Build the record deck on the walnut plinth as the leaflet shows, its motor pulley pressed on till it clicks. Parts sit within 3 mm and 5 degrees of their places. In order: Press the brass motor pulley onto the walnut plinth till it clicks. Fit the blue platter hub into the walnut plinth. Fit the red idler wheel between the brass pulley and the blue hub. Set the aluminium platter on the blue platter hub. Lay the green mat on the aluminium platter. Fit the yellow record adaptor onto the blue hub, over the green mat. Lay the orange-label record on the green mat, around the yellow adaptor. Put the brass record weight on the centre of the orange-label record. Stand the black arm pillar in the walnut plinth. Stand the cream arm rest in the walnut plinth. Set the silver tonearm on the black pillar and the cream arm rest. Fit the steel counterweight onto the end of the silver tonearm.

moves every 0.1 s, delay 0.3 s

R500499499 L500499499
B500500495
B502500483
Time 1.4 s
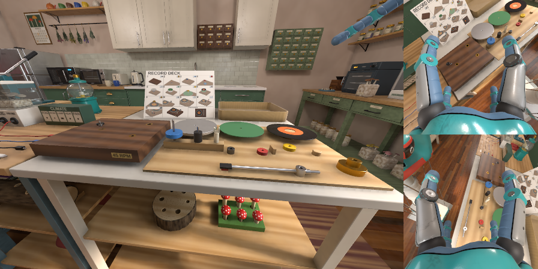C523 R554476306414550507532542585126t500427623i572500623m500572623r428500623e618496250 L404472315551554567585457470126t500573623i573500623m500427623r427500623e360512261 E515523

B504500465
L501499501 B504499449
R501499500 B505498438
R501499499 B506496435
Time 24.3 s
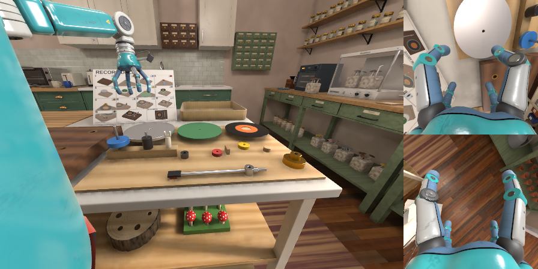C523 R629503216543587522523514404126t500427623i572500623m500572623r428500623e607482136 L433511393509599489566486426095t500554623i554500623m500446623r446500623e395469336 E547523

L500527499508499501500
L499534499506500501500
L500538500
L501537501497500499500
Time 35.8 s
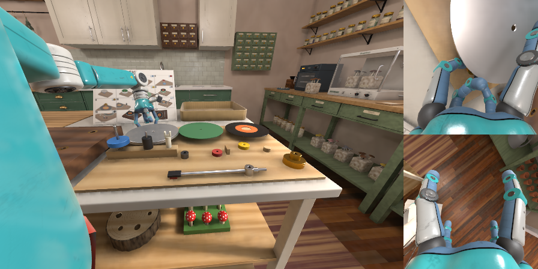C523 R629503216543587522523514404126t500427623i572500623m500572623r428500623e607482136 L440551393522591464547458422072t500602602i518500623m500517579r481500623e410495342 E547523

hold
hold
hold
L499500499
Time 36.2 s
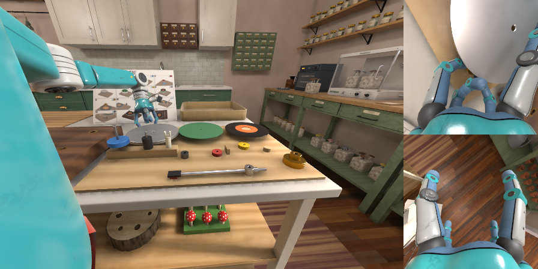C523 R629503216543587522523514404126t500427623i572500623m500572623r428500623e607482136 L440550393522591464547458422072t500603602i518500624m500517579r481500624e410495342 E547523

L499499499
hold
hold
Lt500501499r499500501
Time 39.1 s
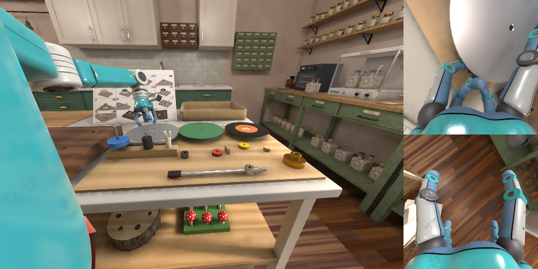C523 R629503216543587522523514404126t500427623i572500623m500572623r428500623e607482136 L440550392522591464547458422073t500603601i513500623m500517579r489500622e409495342 E547523

hold
Li492500496
hold
hold
L498498502
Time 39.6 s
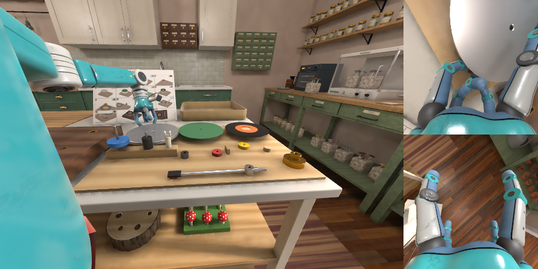C523 R629503216543587522523514404126t500427623i572500623m500572623r428500623e607482136 L440550392522591464547458422073t500603601i513500622m500517579r490500621e409495342 E547523

L496497504
L492497504
L488498504
L484498503
L482499502
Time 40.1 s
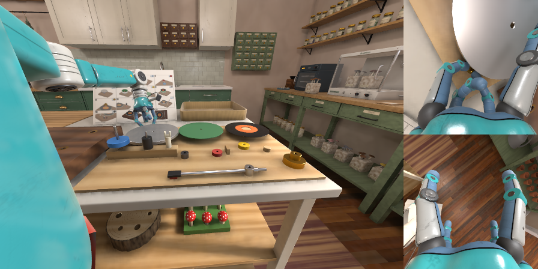C523 R629503216543587522523514404126t500427623i572500623m500572623r428500623e607482136 L438549394522591464547458422073t500603601i513500622m500517579r490500621e410494343 E547523

L482500500
L484499500
L489499500
L493500500
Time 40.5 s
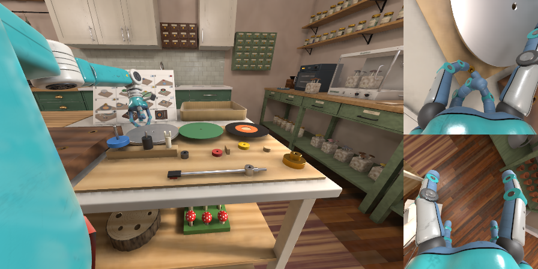C523 R629503216543587522523514404126t500427623i572500623m500572623r428500623e607482136 L431549395522591464547458422073t500603601i512500622m500517579r490500621e410493343 E547523

L496500499
hold
hold
hold
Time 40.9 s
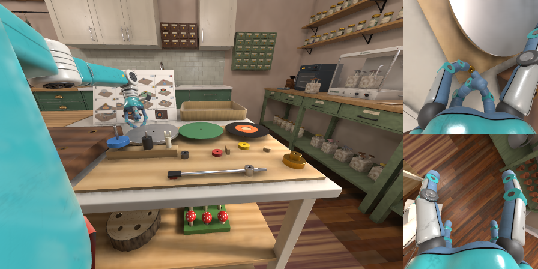C523 R629503216543587522523514404126t500427623i572500623m500572623r428500623e607482136 L428549395522591464547458422073t500603601i512500622m500517579r490500621e409493343 E547523

Li504500500r496500500
hold
Li504500500r496500500
Li504500500r496500500
Li505500500r495500501
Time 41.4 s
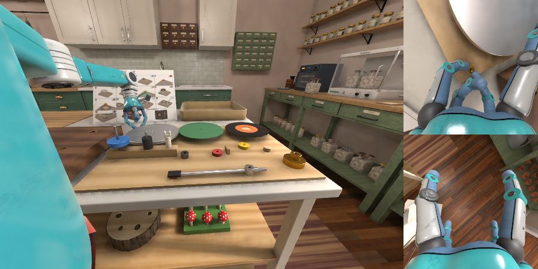C523 R629503216543587522523514404126t500427623i572500623m500572623r428500623e607482136 L428549395521591464547458422073t500603601i515500622m500517579r488500621e409493342 E547523

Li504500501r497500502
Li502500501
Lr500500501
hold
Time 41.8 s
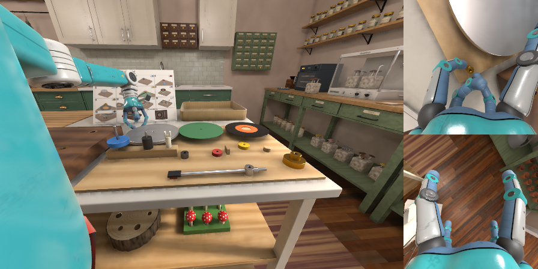C523 R629503216543587522523514404126t500427623i572500623m500572623r428500623e607482136 L428549395521591464547458422073t500603601i520500623m500517579r483500622e409493342 E547523

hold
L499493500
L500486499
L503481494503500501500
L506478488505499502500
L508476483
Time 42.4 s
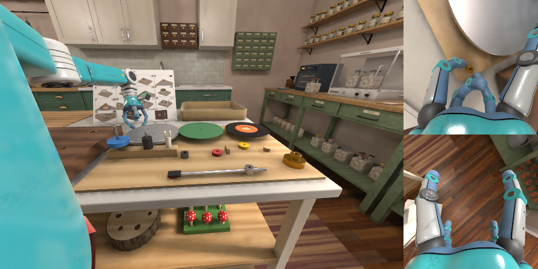C523 R629503216543587522523514404126t500427623i572500623m500572623r428500623e607482136 L427548395521591464547458422073t500603601i520500623m500517579r483500623e409492342 E547523

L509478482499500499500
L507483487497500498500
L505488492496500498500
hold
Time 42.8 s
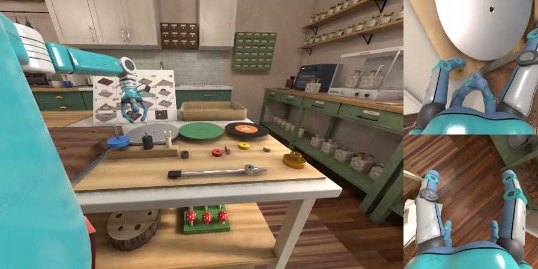C523 R629503216543587522523514404126t500427623i572500623m500572623r428500623e608482136 L431538389520593468548462421073t500603601i520500623m500517579r483500623e398485338 E547523

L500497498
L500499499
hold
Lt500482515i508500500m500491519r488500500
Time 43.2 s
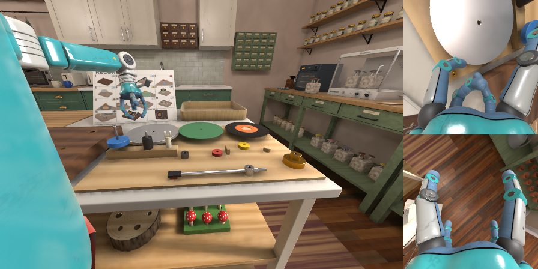C523 R629503216543587522523514404126t500427623i572500623m500572623r428500623e607482136 L433535387522591465547459422073t500603601i520500623m500517579r483500623e397484337 E547523

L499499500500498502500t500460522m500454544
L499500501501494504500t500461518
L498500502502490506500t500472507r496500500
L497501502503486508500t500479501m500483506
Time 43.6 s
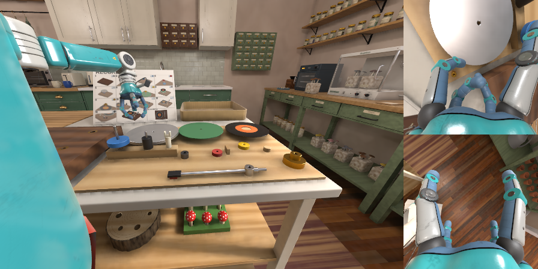C523 R629503216543587522523514404126t500427623i572500623m500572623r428500623e607482136 L433535386521591465548459423064t500585616i525500623m500508600r476500623e397484337 E547523

L497501503505482509500t500480500
L496502504506478510500t500483500e491493494
L496502505506476511500t500487500
L496502505506475510500t500488500
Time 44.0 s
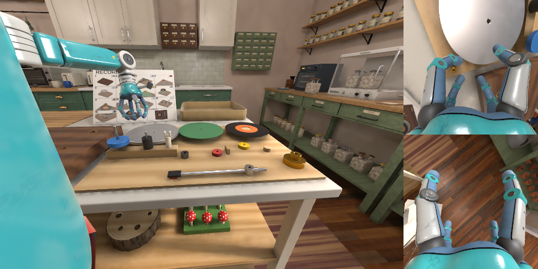C523 R629503216543587522523514404126t500427623i572500623m500572623r428500623e607482136 L432536388518594472564467431067t500553623i528500623m500473623r472500623e395482336 E547523

L496502505505474509500t500488500
L496503505504473508500t500493498i488500496m500512496r512500496
L496503505504474507500t500498500i501500500m500499500r499500500
L496503505504475507500t500494499i494500498m500507498r506500498
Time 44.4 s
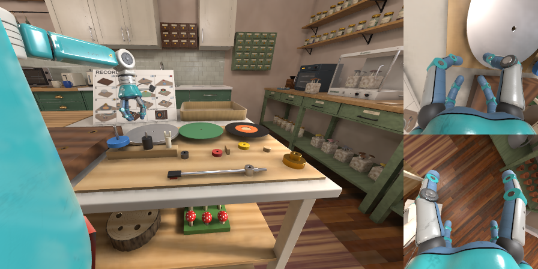C523 R629503216543587522523514404126t500427623i572500623m500572623r428500623e607482136 L430537391510599488591486461048t500533623i528500623m500472623r472500623e392477333 E547523

L497502505504478506500t500498501i506500502m500494502r494500502
L498501504503482504500m500496501
L498500502502487502500m500495501
L498500501502492502500
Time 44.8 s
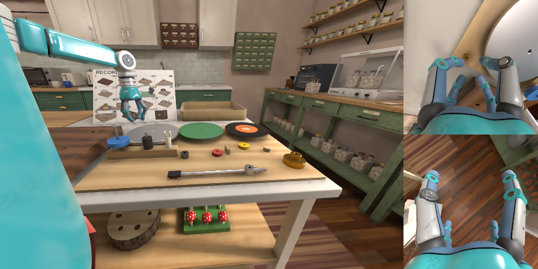C523 R629503216543587522523514404126t500427623i572500623m500572623r428500623e607482136 L428539393503600497600497497037t500527622i524500622m500477622r476500622e391475333 E547523

L499500501502496501500i501500500
L500499500
hold
hold
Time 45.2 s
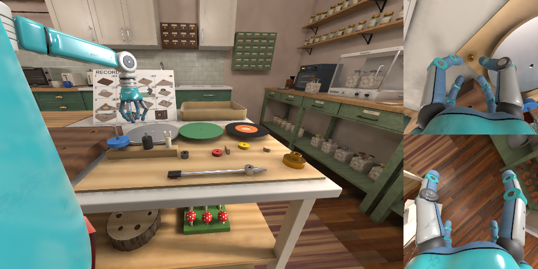C523 R629503216543587522523514404126t500427623i572500623m500572623r428500623e607482136 L428539394501600500599499511043t500528623i528500623m500472623r472500623e391474333 E547523

L500503500t500496500i495500500m500504500r504500500
L501508501499500501500t500495500m500505500r505500500
L501512501t500495500i495500500m500505500r505500500
L501514501t500495500i494500500m500505500r505500500
L501514500t500497500i497500500m500503500r503500500
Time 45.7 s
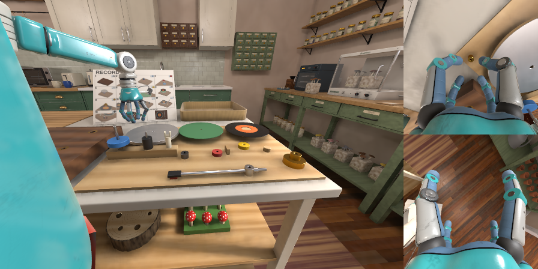C523 R629503216543587522523514404126t500427623i572500623m500572623r428500623e607482136 L428540394501600500599499511042t500527623i528500623m500472623r472500623e391474333 E547523

L501513499t500496499i494500498m500506498r506500498
L500509500t500498500i498500500m500503500r503500500
L499506500t500497499i495500499m500504499r504500499
Lt500500501i500500501m500500501r500500501
